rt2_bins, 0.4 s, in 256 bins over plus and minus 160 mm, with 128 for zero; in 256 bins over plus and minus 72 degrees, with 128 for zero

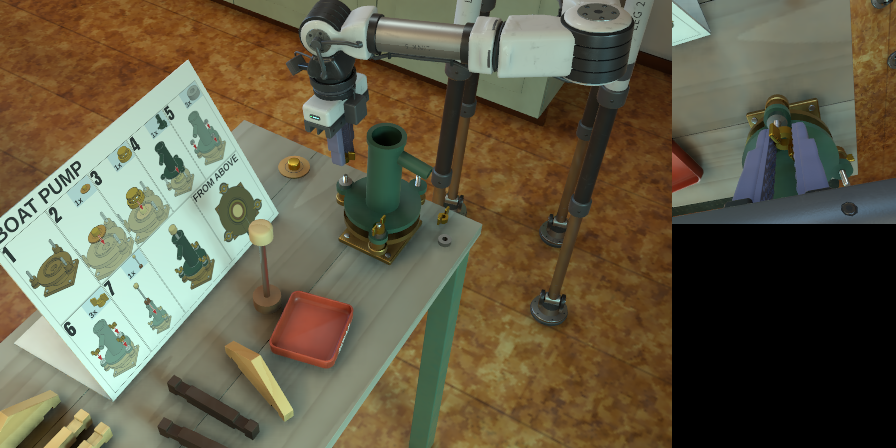R 620 -267 893, 4 13 -99, -96 27 -1, 16. Camera 1557 1 1787, -65 -19 -74, -29 96 0

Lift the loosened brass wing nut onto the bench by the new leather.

0 103 112 81 128 128 128 255
